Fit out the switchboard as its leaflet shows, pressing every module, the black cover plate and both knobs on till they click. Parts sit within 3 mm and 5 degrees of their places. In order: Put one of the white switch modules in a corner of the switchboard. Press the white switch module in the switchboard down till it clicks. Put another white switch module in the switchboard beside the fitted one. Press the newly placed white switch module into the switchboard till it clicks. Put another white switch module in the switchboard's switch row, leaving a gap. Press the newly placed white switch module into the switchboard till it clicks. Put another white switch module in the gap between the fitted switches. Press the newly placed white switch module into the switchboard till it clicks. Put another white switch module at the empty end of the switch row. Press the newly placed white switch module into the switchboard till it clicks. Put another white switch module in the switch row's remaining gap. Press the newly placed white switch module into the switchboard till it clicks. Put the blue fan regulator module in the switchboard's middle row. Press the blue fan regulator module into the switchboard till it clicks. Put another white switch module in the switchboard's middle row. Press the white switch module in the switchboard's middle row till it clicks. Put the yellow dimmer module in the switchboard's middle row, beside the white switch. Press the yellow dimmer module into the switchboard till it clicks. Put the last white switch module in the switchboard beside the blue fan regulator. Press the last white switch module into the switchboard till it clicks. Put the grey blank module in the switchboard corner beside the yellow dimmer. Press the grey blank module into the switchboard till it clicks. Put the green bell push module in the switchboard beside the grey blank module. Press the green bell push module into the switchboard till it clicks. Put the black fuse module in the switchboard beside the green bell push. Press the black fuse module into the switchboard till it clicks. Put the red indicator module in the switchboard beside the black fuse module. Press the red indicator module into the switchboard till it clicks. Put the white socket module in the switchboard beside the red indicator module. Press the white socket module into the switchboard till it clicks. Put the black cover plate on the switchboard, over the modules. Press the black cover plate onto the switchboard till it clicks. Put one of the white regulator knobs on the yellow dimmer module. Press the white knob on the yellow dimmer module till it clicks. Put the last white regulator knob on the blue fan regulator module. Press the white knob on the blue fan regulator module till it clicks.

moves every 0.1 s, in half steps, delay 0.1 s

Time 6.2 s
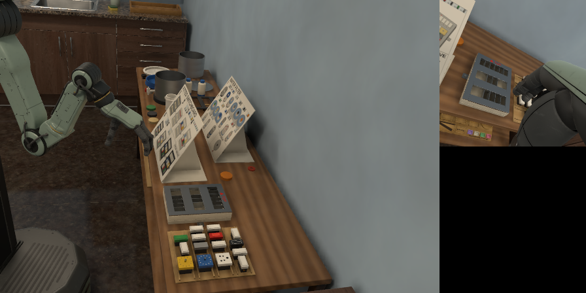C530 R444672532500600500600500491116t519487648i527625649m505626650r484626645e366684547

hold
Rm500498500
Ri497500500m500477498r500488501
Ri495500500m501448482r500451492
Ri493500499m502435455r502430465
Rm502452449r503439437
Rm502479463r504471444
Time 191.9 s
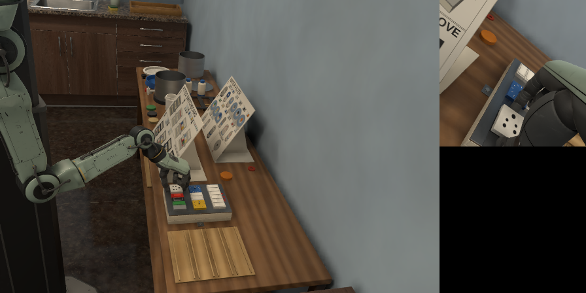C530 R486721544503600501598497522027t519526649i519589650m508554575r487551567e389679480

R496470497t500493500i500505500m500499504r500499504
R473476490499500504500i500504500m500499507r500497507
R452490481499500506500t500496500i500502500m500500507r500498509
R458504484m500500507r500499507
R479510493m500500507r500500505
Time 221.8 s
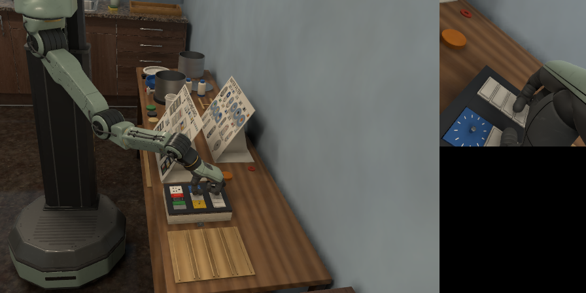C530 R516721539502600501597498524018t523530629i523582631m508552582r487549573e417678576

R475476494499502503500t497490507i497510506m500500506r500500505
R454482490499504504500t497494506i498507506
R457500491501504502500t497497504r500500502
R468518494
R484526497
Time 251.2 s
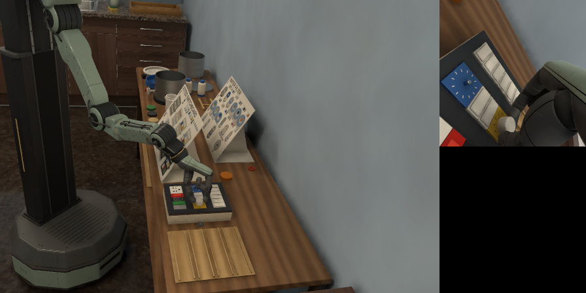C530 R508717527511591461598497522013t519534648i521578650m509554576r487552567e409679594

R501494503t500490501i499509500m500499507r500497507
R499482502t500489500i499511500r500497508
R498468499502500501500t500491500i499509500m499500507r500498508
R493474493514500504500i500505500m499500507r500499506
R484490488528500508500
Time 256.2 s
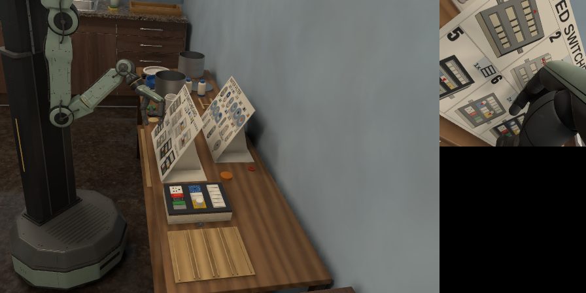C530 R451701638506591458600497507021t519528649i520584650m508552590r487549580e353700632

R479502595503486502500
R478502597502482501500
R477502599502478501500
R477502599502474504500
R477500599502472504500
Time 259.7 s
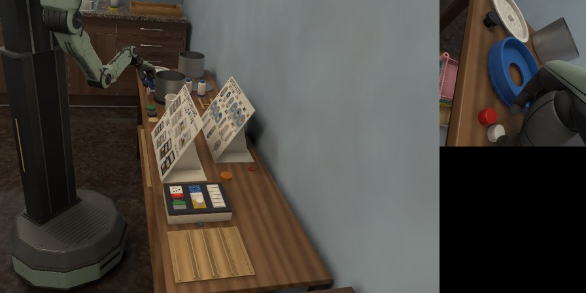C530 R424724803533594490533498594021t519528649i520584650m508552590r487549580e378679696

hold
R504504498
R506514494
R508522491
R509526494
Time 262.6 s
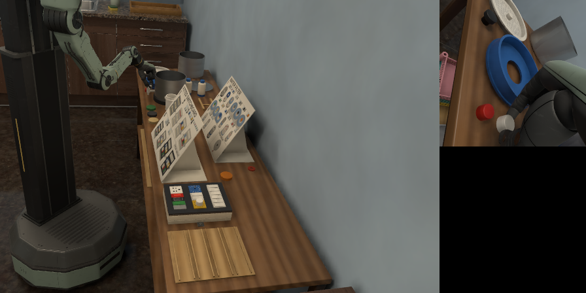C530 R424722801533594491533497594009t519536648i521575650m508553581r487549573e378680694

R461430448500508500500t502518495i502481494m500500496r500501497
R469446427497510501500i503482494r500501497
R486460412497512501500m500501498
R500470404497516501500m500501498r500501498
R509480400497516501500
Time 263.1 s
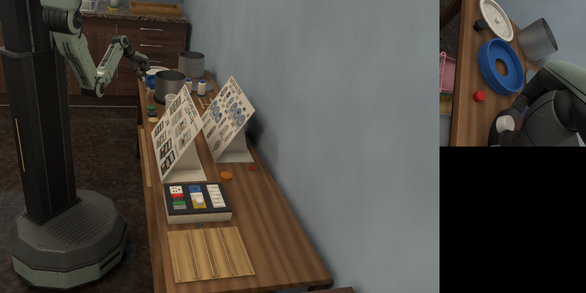C530 R417706783532594490541496591009t519536649i521574650m508553577r487550568e373687685

R517486400497516501500
R522492399496518500500
R524494400496518500500
R526496401496518500500
R528498400497520498500
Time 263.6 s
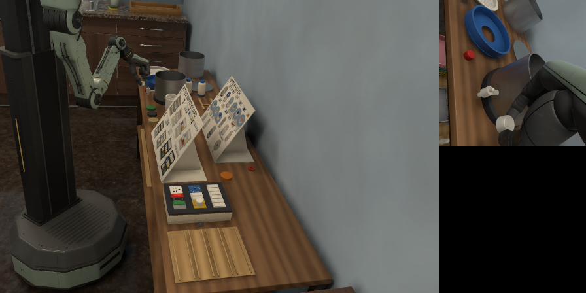C530 R421702755530594484554496584009t519536649i521574650m508554575r487551567e372694669

R528500400497520498500
R528500400497520498500
R530498401497520498500
R530498401496522500500
R530500401496522500500
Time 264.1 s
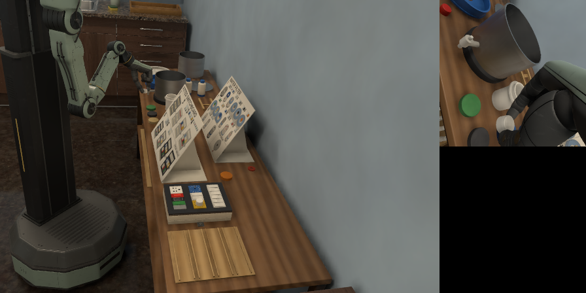C530 R429702728528594478568497573009t519536649i521574650m508554575r487551567e369699653

R530500401495524497500
R530498401495524497500
R528498400495526497500
R528500400495526497500
R528502400497528498500
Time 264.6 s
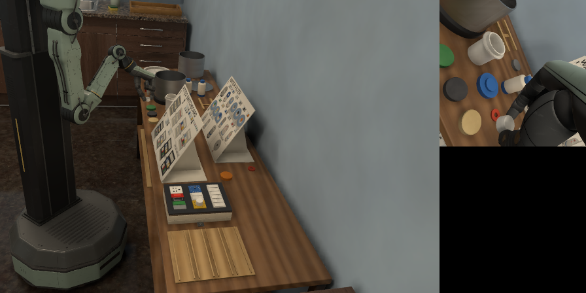C530 R436701701523593470583497556009t519536649i521574650m508554575r487551567e366700640

R528500400497530498500
R528500400494532499500
R528500400496532500500
R527500399497530498500
R525500398497528498500
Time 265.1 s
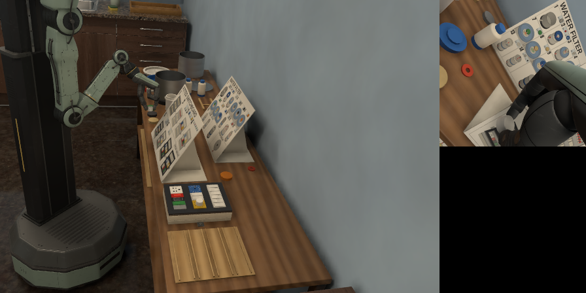C530 R444701673514592463595498531009t519536649i521574650m508554575r487551567e361700633

R525500398497526498500
R525500398498524499500
R524500400497520501500
R522500403497514498500
R520500407497512498500
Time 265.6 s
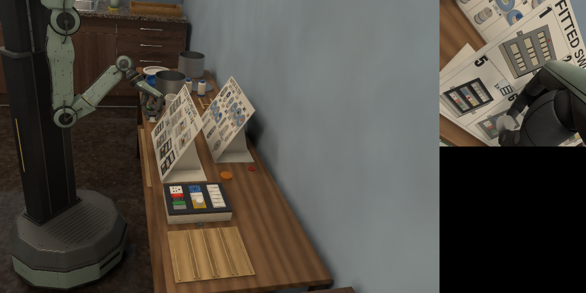C530 R450701645506592461599498510009t519536649i521574650m508554575r487551567e356700631

R520500409
R521500412498506499500
R521500412
R520500414t503519494r500501500
R517500414
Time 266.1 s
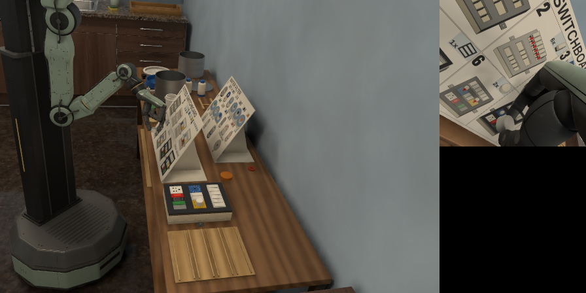C530 R455701621504592461600498505009t519536649i521574650m508554575r487551567e355700634

R517500414498500499500
R520500414500498500500
R520500409
R521500405500498500500
R522500403503494499500
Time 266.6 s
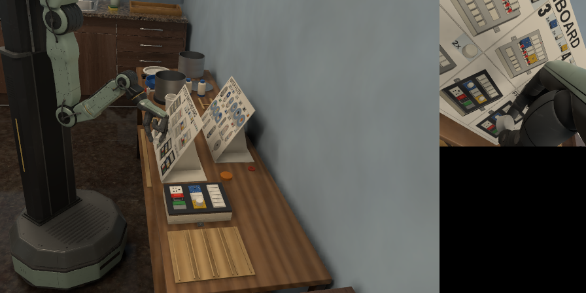C530 R460701597504592461600498506009t519536648i521575650m508554575r487552567e362700635

R523500401503492499500
R524502400502490501500
R527502399502490501500
R530502401503488499500
R532504405501488498500
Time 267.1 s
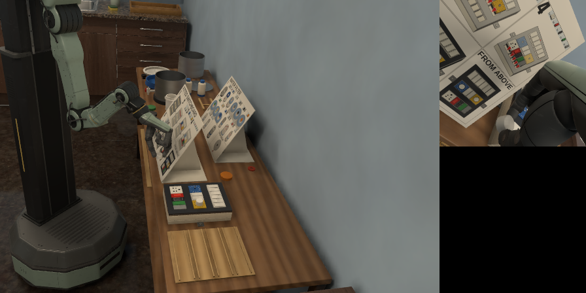C530 R467702569507594465599498515009t519537648i521575650m508554575r487552567e378699624

R541510410500486500500
R553514417500484500500
R570518435500486500500
R584524458500486500500
R593528486498488499500
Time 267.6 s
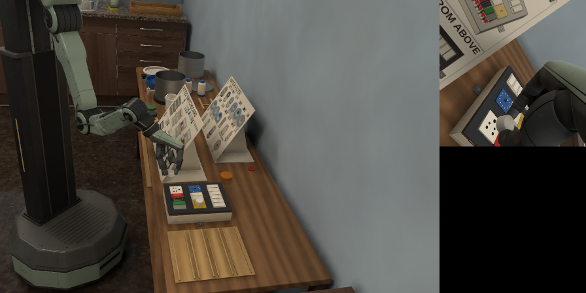C530 R483706547512594468596498529009t519537648i521575650m508554575r487552567e392692606

R594530508498492499500
R577526516499494497500
R557520518
R529512513
R509504508
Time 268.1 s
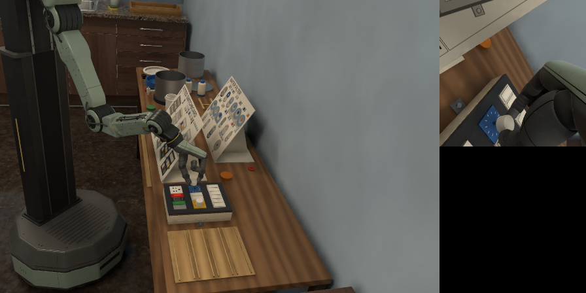C530 R503713548514594469594498535009t519537648i521575650m508554575r487552567e404685601

Rt502516496i502484495
R501500503t502510498i501490497
Rt502507499i501492498
Rt501508498
hold
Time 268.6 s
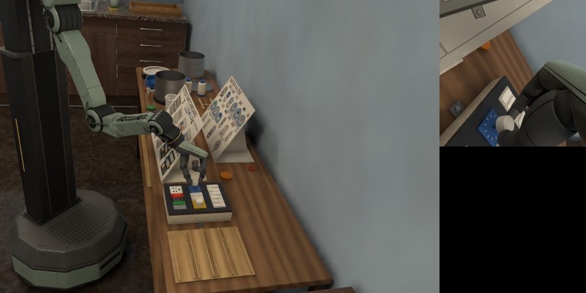C530 R503713549514594469594497535010t520535649i521575650m508554575r487552567e404685602

R501500498
R502502497
R502508497
R501514498
R500514500
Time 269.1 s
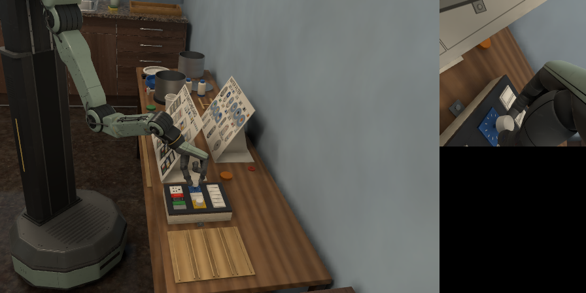C530 R504714548514594469594497535010t520535649i521575650m508554575r487552567e404685602

R500514500
R499514502
R499510502
hold
R498502499
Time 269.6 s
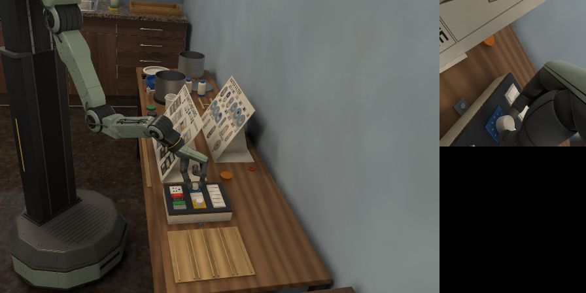C530 R504717548514594469594497535010t519536649i521575650m508554575r487552567e404686602

hold
hold
Rt500504499i500495499
R500502500t500501500i500499500
R500500500t500499500i500501500
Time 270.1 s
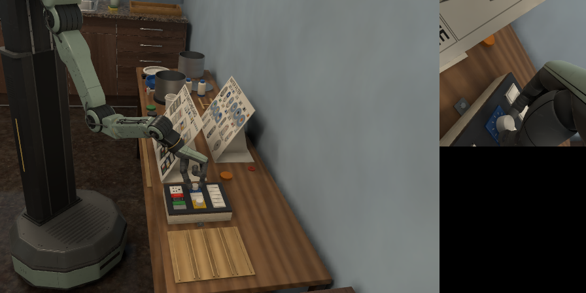C530 R504718548515594469594497535010t519536649i521576651m508554575r487552567e403686602

Rt500499500
R500496500t500499500i500501500
Rt500499500
R500496500t500496500i499504500
R500492500t500492500i499508499m500499506r500498505
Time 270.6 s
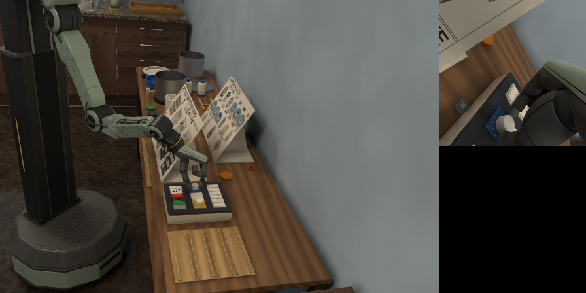C530 R504717548514594469594497535013t519534649i521578651m508554575r487552567e403686602

R501478503t500490500i499510499m500499505r500497508
R499468502502500501500t500489500i499511500m500499510r500497509
R493476493510500506500m500500507r500499507
R485490486522500511500i500504500m500500507
R480498483528500512500m500500504r500500503
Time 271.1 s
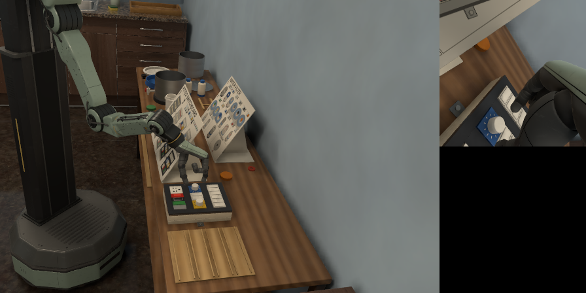C530 R503712548513595472594498535031t519521649i519591650m508552585r487549577e405684600

R480498483529500513500
R480498483529500513500
R481498486526498511500
R483504490516498508500
R486510492
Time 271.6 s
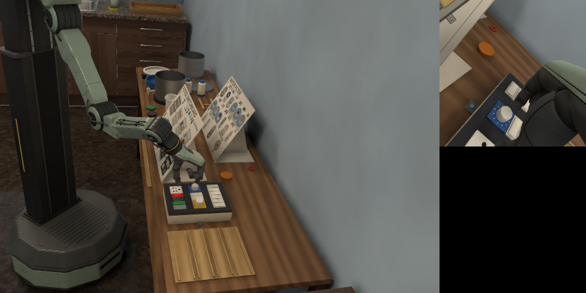C530 R496712544501600499594500535033t519520649i520592650m508552589r487548580e410676589

R493514496
R498518499
R500522500
R498528499
R497528501m500500501
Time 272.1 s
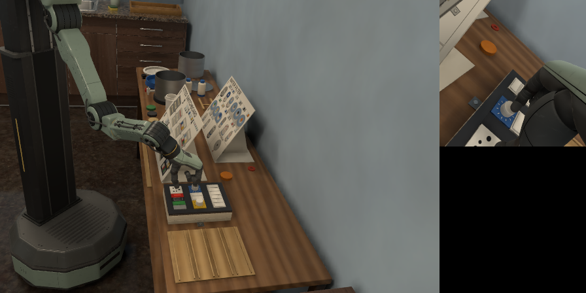C530 R495715544502600500593498535033t519520649i520591649m508552589r487548580e409676588

R498526499i500502501
R498526499499502506500
hold
Ri499503501
R498520499t500499500i499504501
R498494499t501495500i499509501
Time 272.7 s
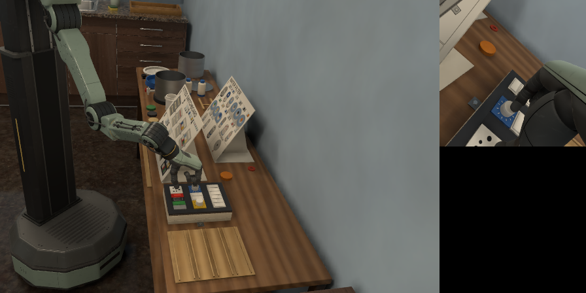C530 R495715544503600501594497535033t519520649i520591650m508552590r487548580e408676588

R500460496t500492500i499514500
R503422480t500489500i500513500
R501406463t500489500i500509499
R501422437t500488500i500507500
R501450418t500490500i500507500
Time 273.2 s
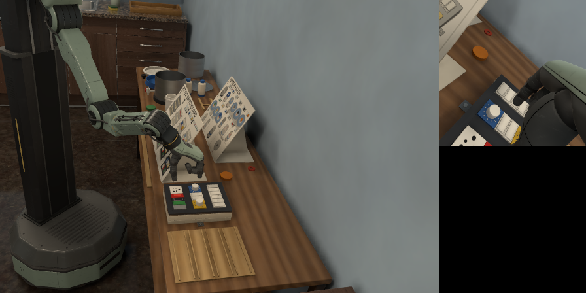C530 R495701539500600500594500535052t519509649i519607650m508552590r487549580e412671583

R501474421
R502490443
R500496469
hold
hold
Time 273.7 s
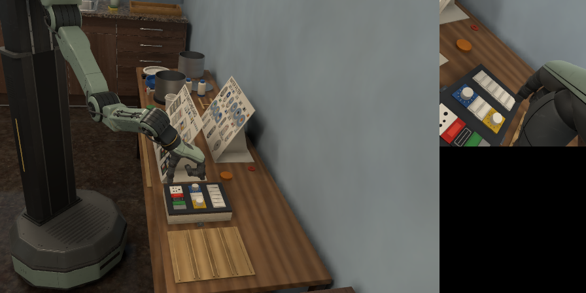C530 R495693522500600501594500535065t519499649i519614650m508552590r487549580e416658571

R500500500
hold
hold
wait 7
R502500501
hold
